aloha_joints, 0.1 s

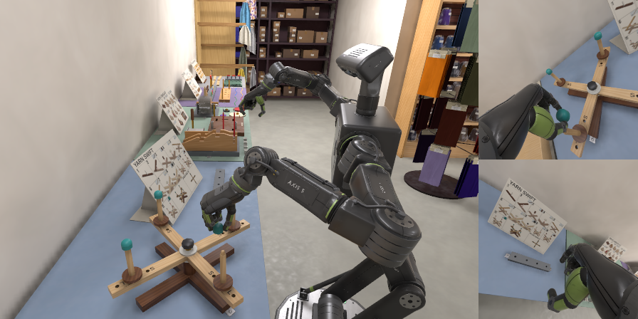R joints 115 65 -89 117 -99 83 -128, 461 -263 375, 1 1 -100, 100 0 1, 39, tips 15 10 115, 15 84 115, 6 43 74, -10 41 66, -21 39 60. L joints 108 98 -93 124 71 -75 42, 388 441 282, 0 0 -100, -97 -26 0, 12, tips 15 -27 125, 16 -64 126, 7 -45 63, -10 -42 56, -22 -42 51. Torso joints 459. Base. Camera 170 1056 772, 23 -88 -42, -97 -26 1
[1.880, 1.709, -1.627, 2.157, 1.245, -1.310, 0.732, 0.13, 0.015, -0.027, 0.125, 0.016, -0.064, 0.126, 0.007, -0.045, 0.063, -0.010, -0.042, 0.056, -0.022, -0.042, 0.051, 2.015, 1.136, -1.560, 2.036, -1.724, 1.442, -2.230, 0.40, 0.015, 0.010, 0.115, 0.015, 0.084, 0.115, 0.006, 0.043, 0.074, -0.010, 0.041, 0.066, -0.021, 0.039, 0.060, 0.459, 0.000, 0.000, 0.000]

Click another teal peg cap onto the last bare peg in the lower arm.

[1.916, 1.787, -1.648, 2.119, 1.279, -1.302, 0.609, 0.00, 0.016, -0.039, 0.122, 0.017, -0.052, 0.123, 0.007, -0.044, 0.063, -0.010, -0.041, 0.057, -0.021, -0.042, 0.051, 2.016, 1.134, -1.560, 2.032, -1.723, 1.444, -2.232, 0.41, 0.015, 0.011, 0.114, 0.015, 0.084, 0.115, 0.006, 0.043, 0.075, -0.010, 0.041, 0.066, -0.021, 0.039, 0.060, 0.458, 0.000, 0.000, 0.000]
